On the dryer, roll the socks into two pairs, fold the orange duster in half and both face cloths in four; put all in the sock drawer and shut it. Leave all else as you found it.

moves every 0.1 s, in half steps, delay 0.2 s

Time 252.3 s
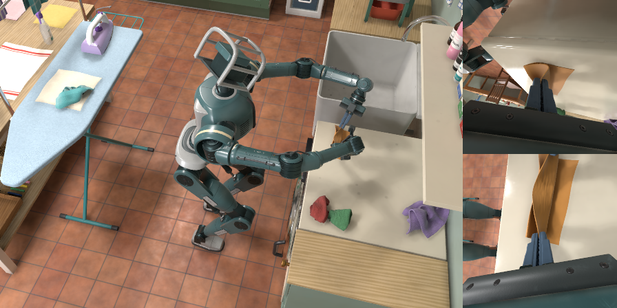C552 R615890561492586550600508501001e553833498 L624891595461576448586510450002e582859666

R502468500494526499500 L496470502503468494500e480486549
R500464498496522496500 L494464503501472494500e483480542
R498458498497512494500 L492456501499482494500
R494450501497504494500 L490450501499494494500
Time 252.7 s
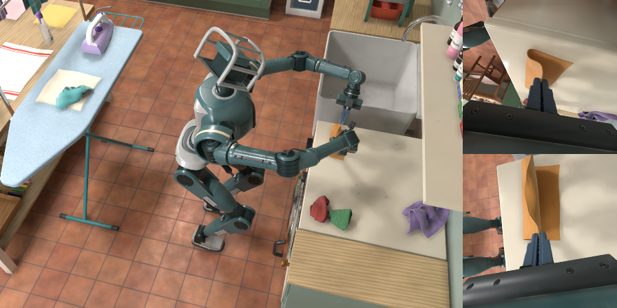C552 R615883561503588547598506481001e549825495 L623885595478579442596506472002e578856676

R490446503499502494500 L490446503499500494500
R486446504499500494500 L486448504499500494500
R482454504 L478456505
R477466507 L473466507
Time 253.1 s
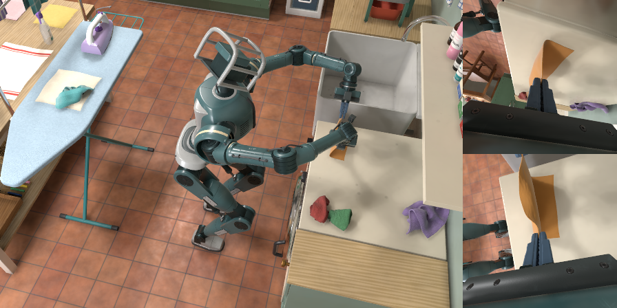C552 R614873561510588546597501477001e545818494 L622874596485579441597501477002e577852679

R475478507 L472478505
R478486505 L478486505
R488494501e492486497 L488494503
hold
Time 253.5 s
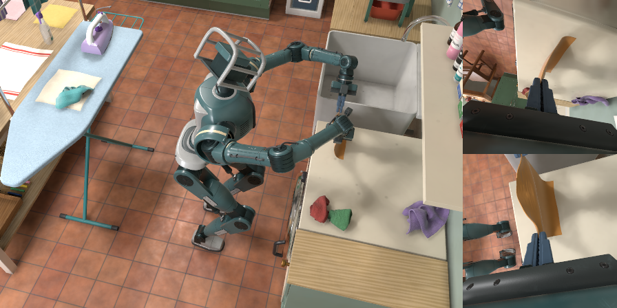C552 R609866562510589545598500478001e543815492 L616868597486579440597500478002e575851682

L500500500
hold
hold
hold
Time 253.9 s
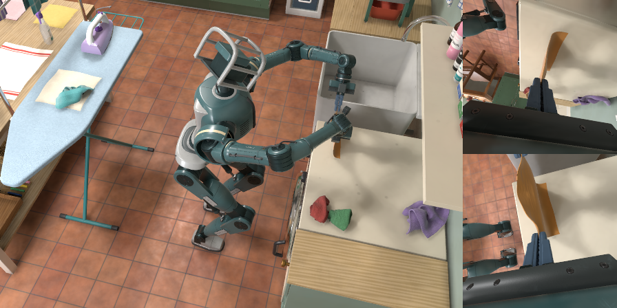C552 R608866562510589545598500478001e542814492 L615867597486579440597500477002e575851682

hold
hold
hold
hold
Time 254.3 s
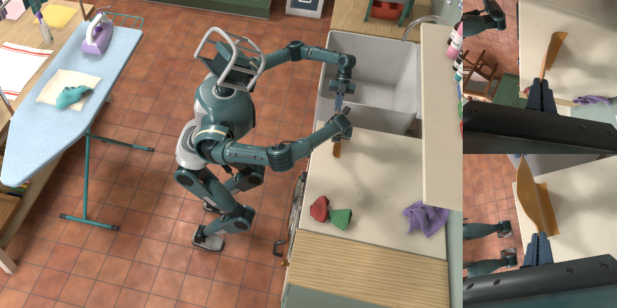C552 R608866562510589545598500478001e542814492 L615867597486579440597500477002e575851682

R496504502 L494504501
R492508503 L488508503
R486514502500502500500 L483514506
R482518502 L477520507
R478524505 L471526507
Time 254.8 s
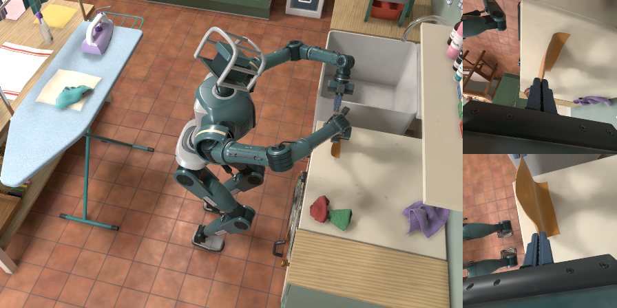C552 R606867563510589545597500478001e542814491 L613869598486579440597500478002e573851684

R475526507 L469528508
R469528508 L469528508
R469528508 L468530506
R476530505500500504500 L476530505500500504500
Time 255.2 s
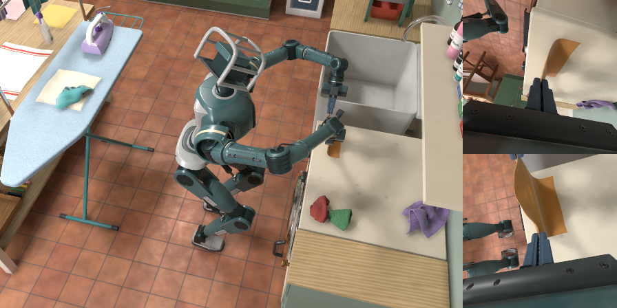C552 R601873564510589545597500477001e540814489 L606874599486579440597500477002e569854689

R488532501503500512500 L490532503501500512500
R506534497505502522500 L506532499505500522500
R520532496506502530500 L518532496507500529500
R524530495507500529500 L523528493507500529500
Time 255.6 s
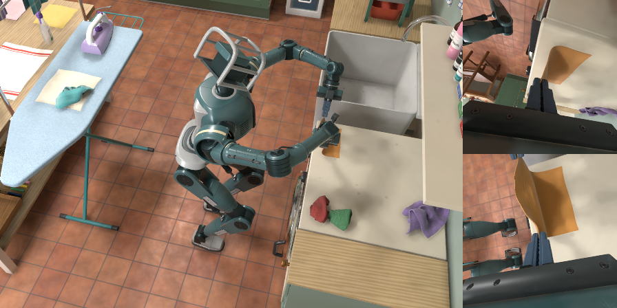C552 R598880564503588547597509477001e542818488 L604881600479578441597509477002e569856690

R525528493507500527500 L525526493505500528500
R525524493507500525500 L528524495505500526500
R527522493505500526500 L528524495507500525500
R527524493505500526500 L527522493507500525500
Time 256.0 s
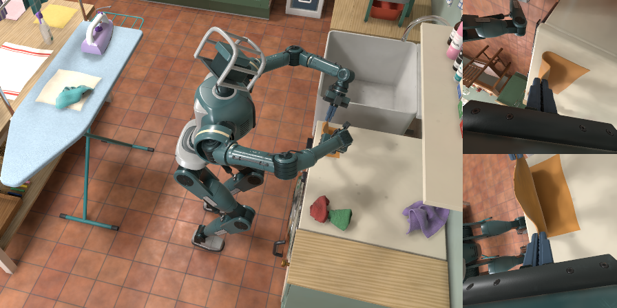C552 R604885563485584551593530478001e550828494 L609887599463575445593530478002e575859680

R527522493505502524500 L529520493507500523500
R527520493505502522500 L528520495505500522500
R525518493504500520500 L524518495504500520500
R520514496502500516500 L520514496504500514500
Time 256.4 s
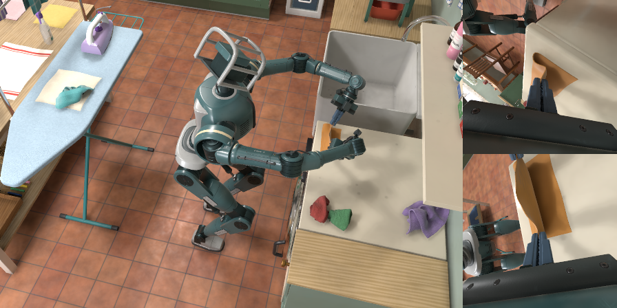C552 R610890562471578555586547479001e556838504 L615891597450570448586547480002e581860669

R514510496501500510500 L514510496503500510500
L506504499
L502502500
hold
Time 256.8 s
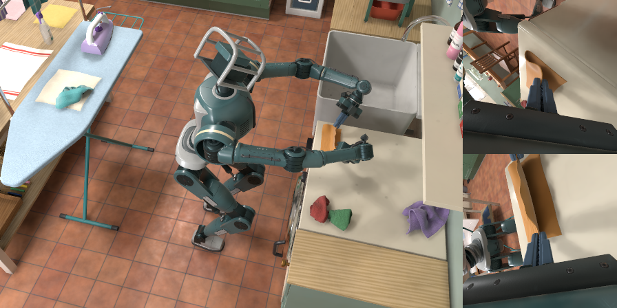C552 R613892561464575556582554481001e559844514 L618894596445566450582554481002e583860662

hold
R504502498 L502502500
R506502497500500498500 L504502500
R508504499499500494500 L508504499500500498500
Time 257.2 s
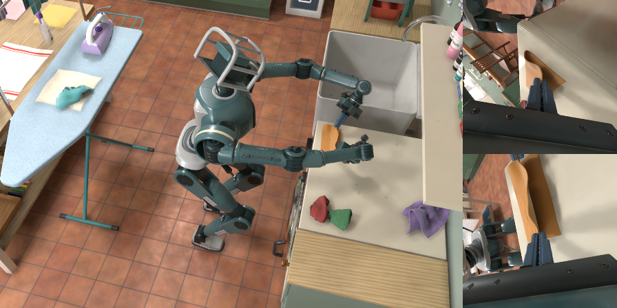C552 R613892561464575556582554481001e559844514 L618894596445566450582554481002e583860662

R510504497499500492500 L512504499500500496500
R512506497497500492500 L512504499500500496500
R512506497497500492500 L512506499500500496500
R510504497499500492500 L510504499
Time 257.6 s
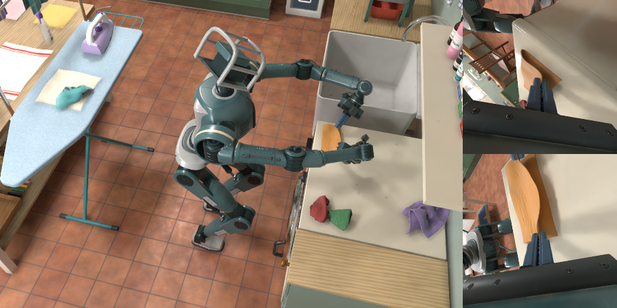C552 R615893560468577555585549480001e559844514 L621894596446567449583552481002e584860660

R506502497499500494500 L506502499500500498500
hold
R500500500
hold
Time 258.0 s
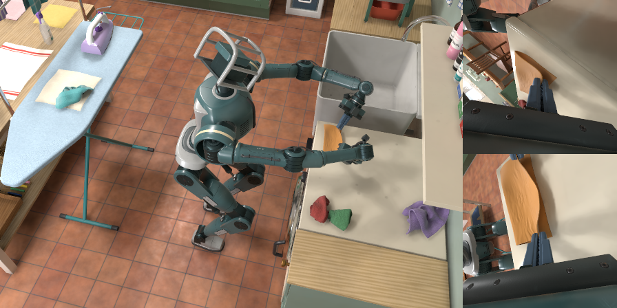C552 R616894560471579555587546480001e559844513 L622895596447568449584550480002e584860659

hold
hold
R500500500500500500514 L500500500500500500514
hold
hold
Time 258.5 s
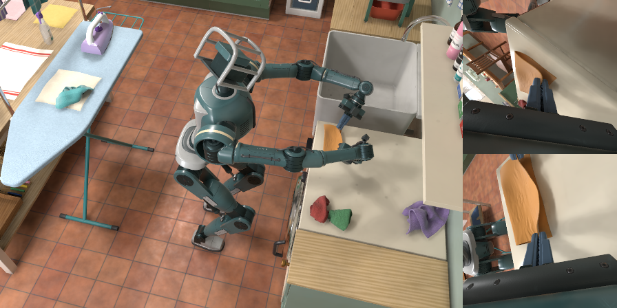C552 R616894560471579555587546480006e559844513 L622895596447568449584550480003e584860659

hold
hold
hold
hold
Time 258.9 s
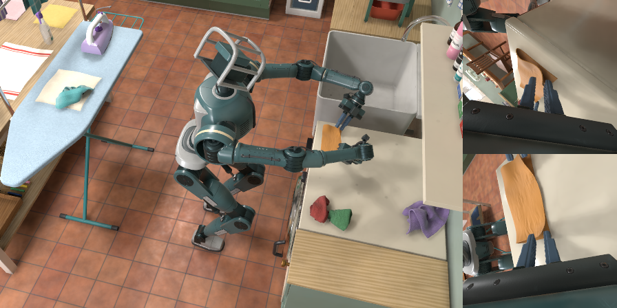C552 R616894560471579555587546480015e559844513 L622895596447568449584550480016e584860659

R500496498 L502496502
R500490496498498500500 L507492505
R503484492 L509486509
R507480489 L511482511
R509478487 L514480512
R509476487 L514480512
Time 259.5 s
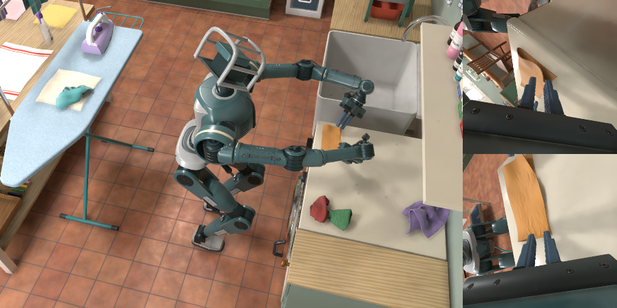C552 R617891559471579554587546480015e559843515 L623893597447568449584550480016e584859658

R507474487 L511478511
R505474489 L509474511
R505476491 L509474511
R505476491 L509474509
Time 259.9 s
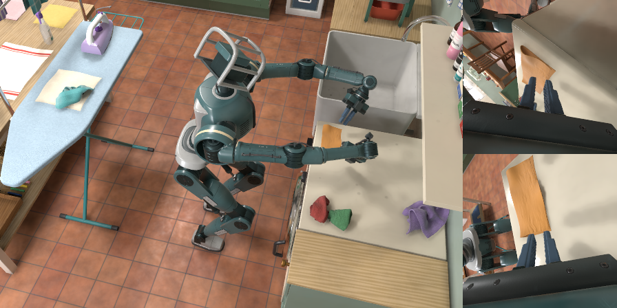C552 R618886556471579554587545480015e560842518 L626888600447568449584550481016e585855656

R505476493 L509476507
R503476494 L507476507
R500482498 L505480505
R498488498 L502486504
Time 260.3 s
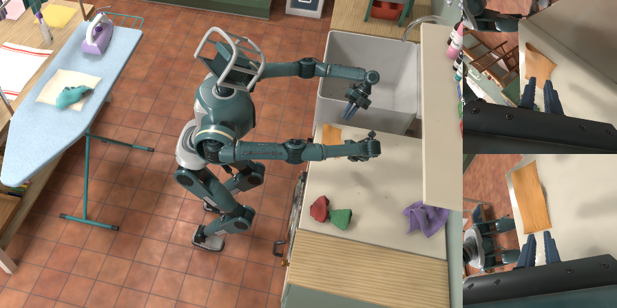C552 R619881554471579554587545480015e560842525 L628883602447568449584550481016e586852654

R500494500
Re499496490 L502498500
R500500500e497498490
Re499498488
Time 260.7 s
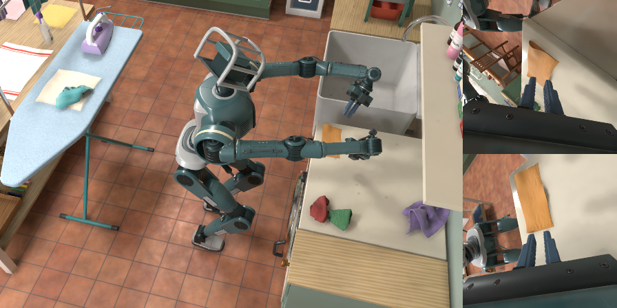C552 R619878554471579554587545480015e560841525 L629880602447568449584550481016e586851653

hold
hold
hold
hold
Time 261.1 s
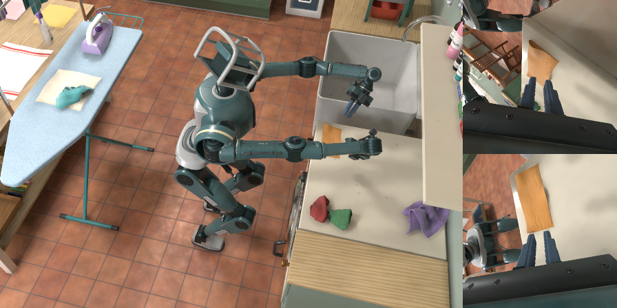C552 R619879554471579554587546480015e560841524 L629880602447568449584550481016e586851653

hold
B503498500
B510491500
B518482500
L502500496500500500500 B525476499
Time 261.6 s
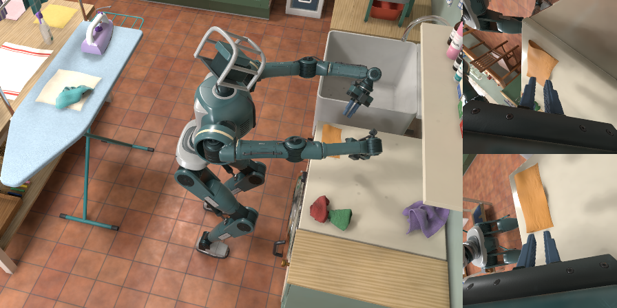C552 R620878553471579554587545480015e561841522 L630880601448568449584550481016e587851651

B528473499
B527474500
B522479500
B513488500
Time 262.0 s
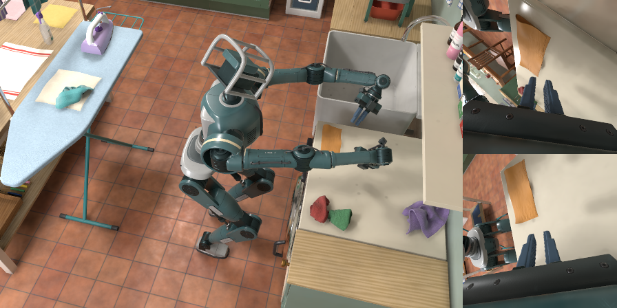C552 R629879539471579554587546480015e570841509 L638880587447568449584550480016e596851638

hold
hold
hold
hold
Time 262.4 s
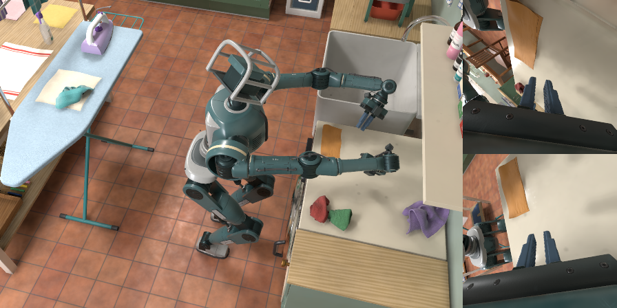C552 R631879535471579554587546480015e572841506 L641880583447568449584550480016e598851634

hold
hold
R504498496497498494534
R509496493495498489500
R512494486490498483500
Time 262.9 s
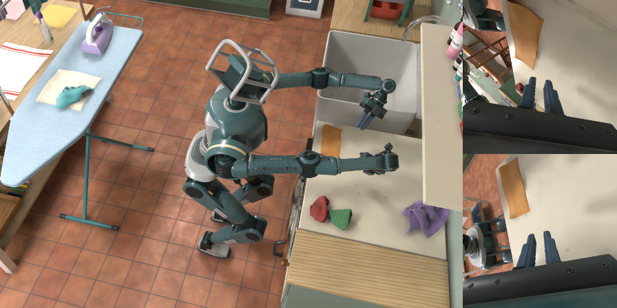C552 R631879535471579554587545480016e572841504 L641880583448568449584550480016e598851635

R516490484485496478500
R522488479485494472500
R524488479484492470500
R523490477482494470500
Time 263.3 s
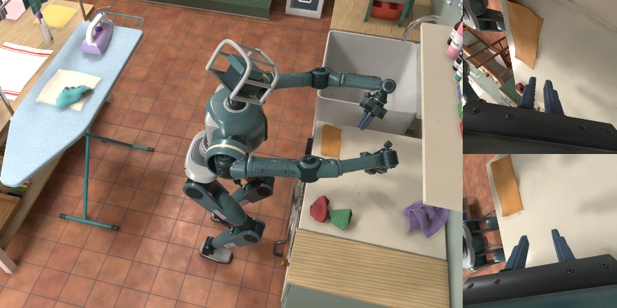C552 R634877532482587546593531479049e570835494 L641880583447568449584550480016e598851635

R523490477482494470500
R521490477482494470500
R521490477482494470500
R521492477482494470500
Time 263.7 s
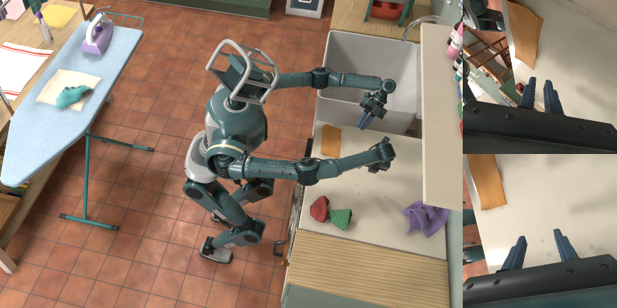C552 R639875528500594534598506481049e566828487 L641880583447568449584550480016e598851635

R521492477482492470500
R521494475482492470500
R521494475485496472500
R520496478491502475500
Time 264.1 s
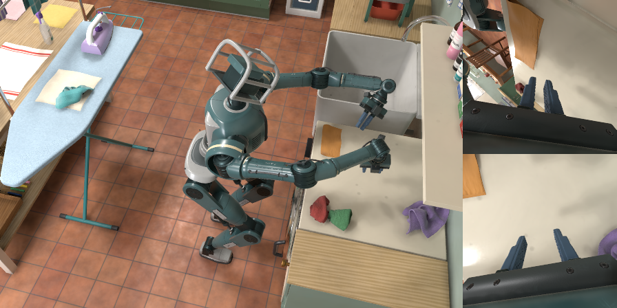C552 R644873523521595522598482487049e563824481 L641880583447568449584550480016e598851635

R518498480498510480500
R516500480507520487500e486490482
R516498480515526490500
R514498478517530492500
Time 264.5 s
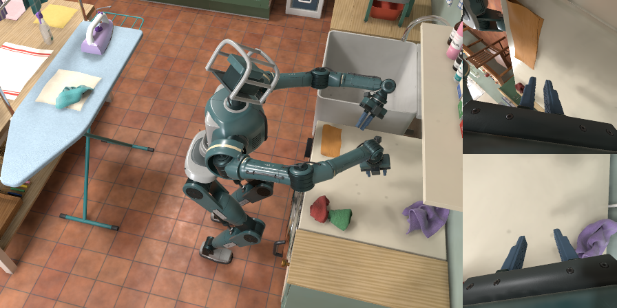C552 R648873518537592516592465484049e559821476 L641880583447568449584550480016e598851635

R514502478519530492500
R514502480519530492500
R514502478517528492500
R514502478517528492500
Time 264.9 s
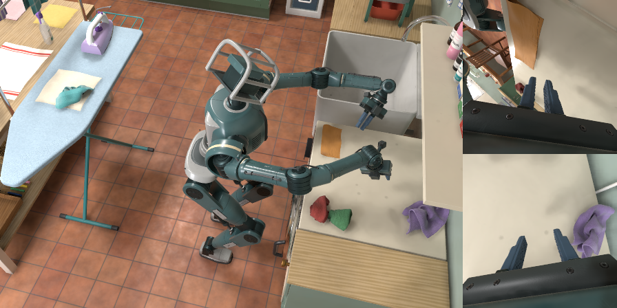C552 R651872513546587518584463460049e557822471 L641880583447568449584550480016e598851635

R513502476519530492500
R513504476519530492500
R513504476517530492500
R513504476517528492500
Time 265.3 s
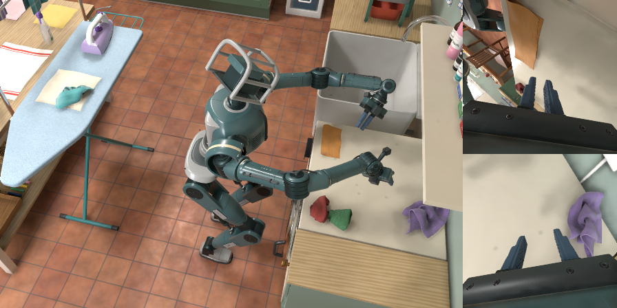C552 R654873509555581519571466438049e555822468 L641880583447568449584550480016e598851635

R511504475517528492500
R511506473519530492500
R511508475519530492500
R511508473517528492500e494492497
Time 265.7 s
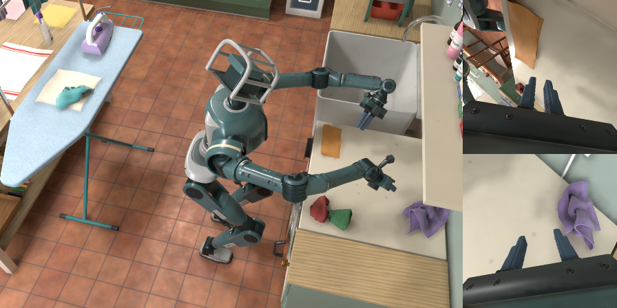C552 R657874503564576516554471421049e553822465 L641880583447568449584550480016e598851635

R511508473517528492500
R511510473517530492500e496500496
R509512473519530492500e497514488
R509514473519530492500e496522484
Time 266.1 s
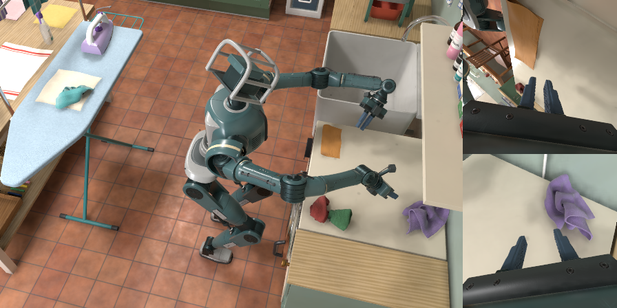C552 R659876497571570511534480408049e552821464 L641880583448568449584550480016e598851635

R509512471517530492500e498522486
R507514473517528494500
R507514475515524494500
R506512479511520495500
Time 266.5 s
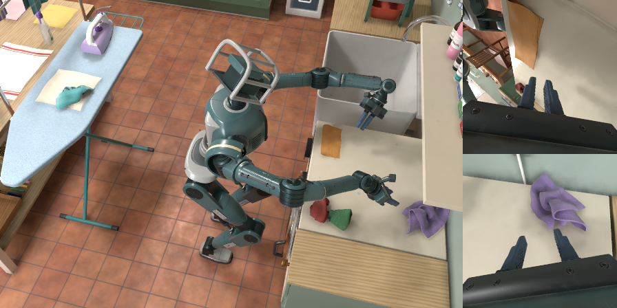C552 R661878491576564504512492401049e551826462 L641880583448568449584550480016e598851635

R504508483507514495500
R501504492504508498500
R500500498502502500500
hold
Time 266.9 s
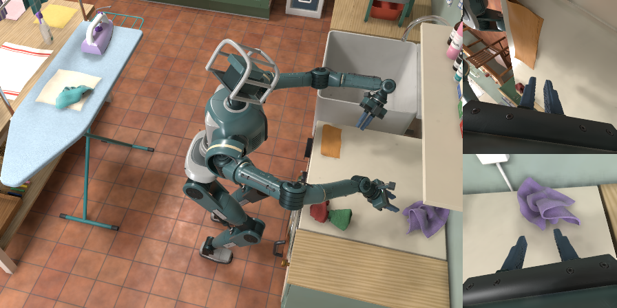C552 R662881487579561499499500400049e551827461 L641880583447568449584550480016e598851635

hold
hold
hold
R504508500500500500490
R510516501
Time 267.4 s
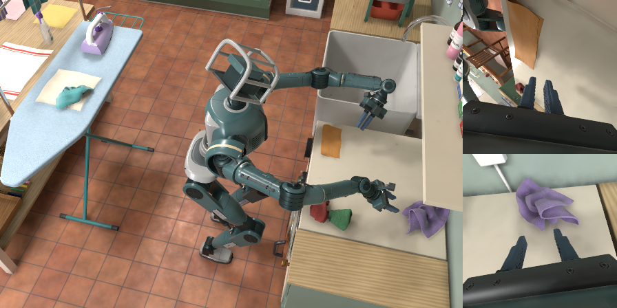C552 R662881487579562499499500400049e551827461 L641880583447568449584550480016e598851635

R516528502
R522532501
R527534503
R530532502
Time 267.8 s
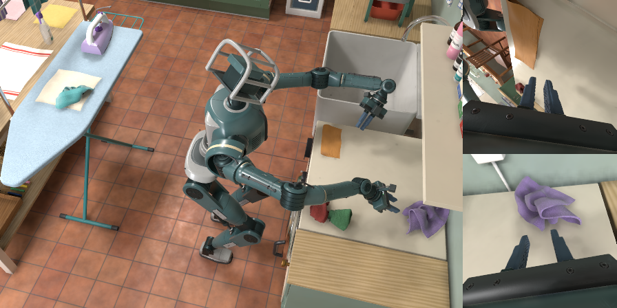C552 R665885487579562499498500400039e554831463 L641880583448568449584550480016e598851635

R534530502
R536526500
R536522498
R536516498
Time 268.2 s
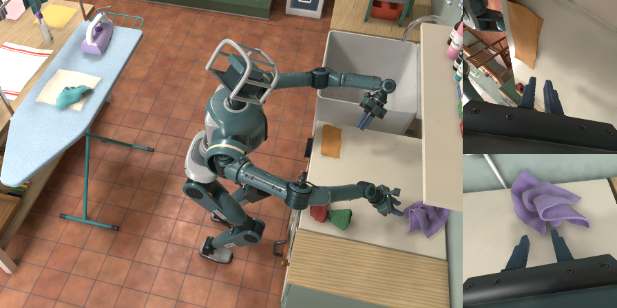C552 R672891488579562499499500400039e560837469 L641880583448568449584550480016e598851635

R530510500
R522506499498502500500
hold
R504500500
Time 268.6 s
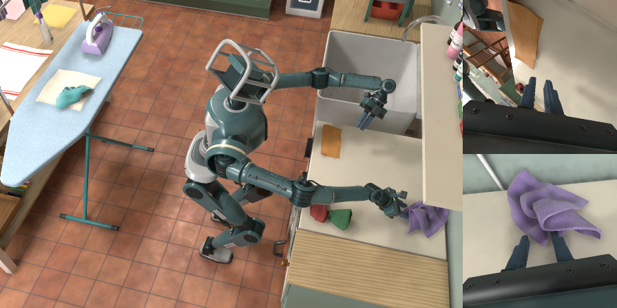C552 R679895488579562499498500400039e564843475 L641880583448568449584550480016e598851635

hold
hold
hold
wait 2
R498498502
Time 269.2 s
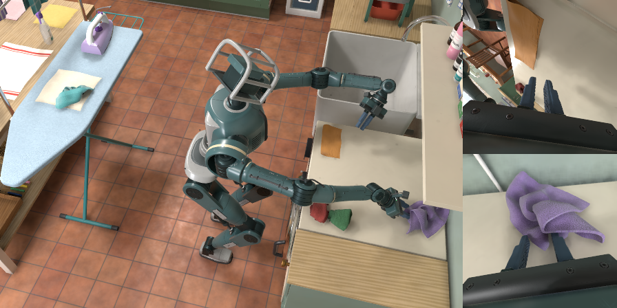C552 R680895488579562498498500400039e564843476 L641880583447568449584550480016e598851635

hold
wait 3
R500502498
R500504498
R500506500
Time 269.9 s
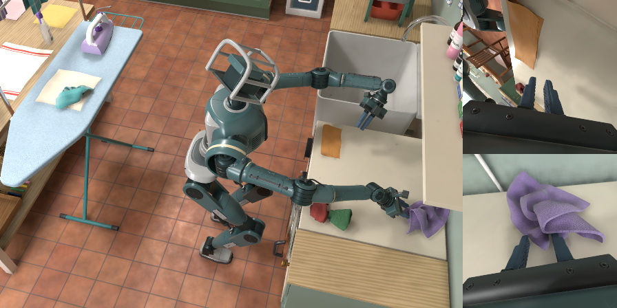C552 R679894488579562498498500400039e564843475 L641880583447568449584550480016e598851635

hold
R500504502
R500504500
R500506500
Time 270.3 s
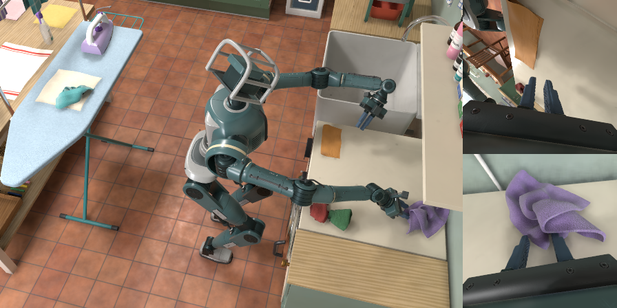C552 R679895488579562498498500400039e564843476 L641880583447568449584550480016e598851635

R500506500
R500506500
R500500500
hold
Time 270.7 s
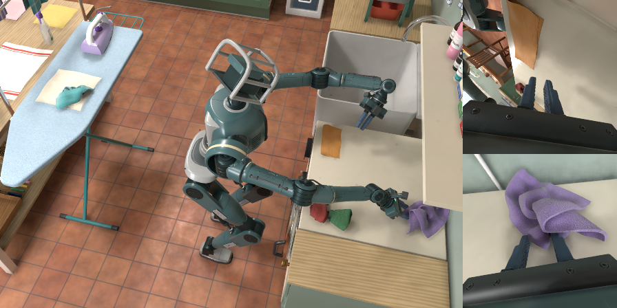C552 R679896488579562498498500400039e564844476 L641880583447568449584550480016e598851635

R500500500500500500500
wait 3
R500500500500500500490
R500500500500500500490
R500500500500500500490
R500500500500500500490
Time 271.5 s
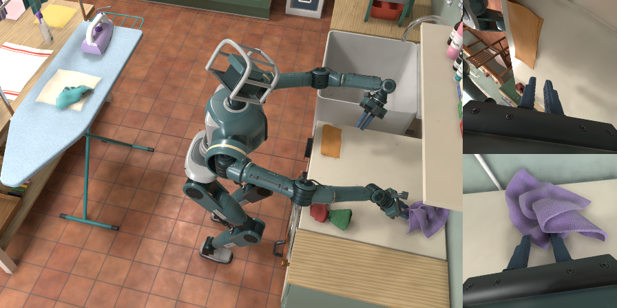C552 R679896488579562498498500400029e564844476 L641880583447568449584550480016e598851635

R500500500500500500490
R500500500500500500490
R500500500500500500491
R500500500500500500495
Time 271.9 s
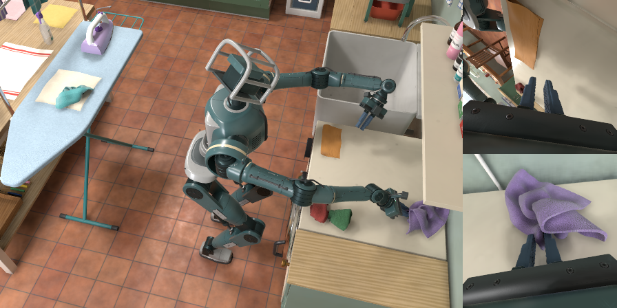C552 R679896488579562498498500400009e564844476 L641880583447568449584550480016e598851635

hold
hold
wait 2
R486498504
R469492510
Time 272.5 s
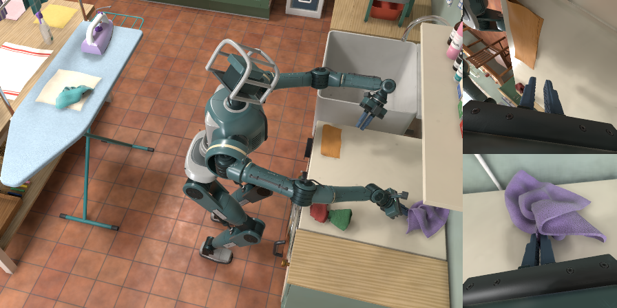C552 R679896488579561498498500400005e564844476 L641880583447568449584550480016e598851635

R451484514502498500500
R444476517502498502500
R444468521500496504500
R448456524501494506500
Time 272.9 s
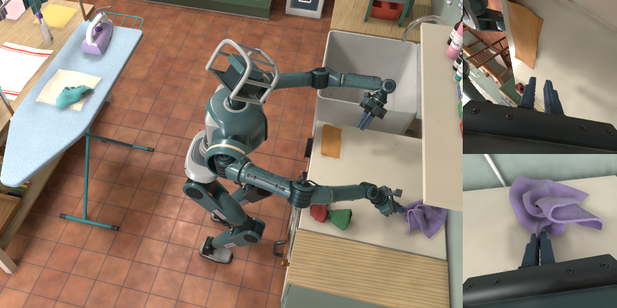C552 R670893490579561499498500400005e559836468 L641880583447568449584550480016e598851635

R455444529501494508500e474450483
R464436534501494508500e479448494
R468428540499492508500
R470424540499492508500
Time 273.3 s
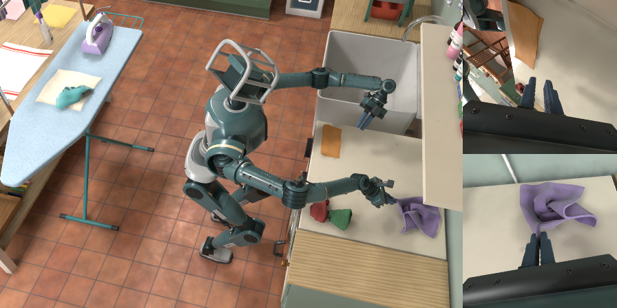C552 R661882496576565502503500400005e553826464 L641880583447568449584550480016e598851635

R472426540501492508500
R472428538501492508500
R470430538499492510500
R470430538499492510500
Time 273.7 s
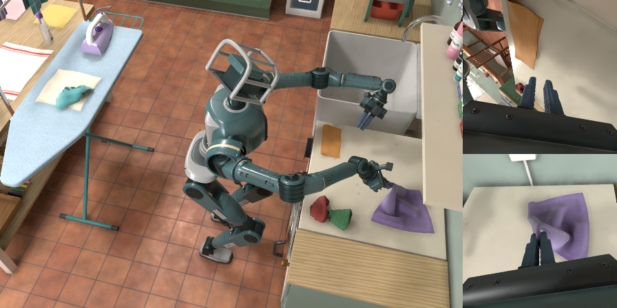C552 R654866505572569506508500400005e550818464 L641880583447568449584550480016e598851635

R470432540499492508500
R472434538499494508500
R472432538499494510500
R474430537499494510500
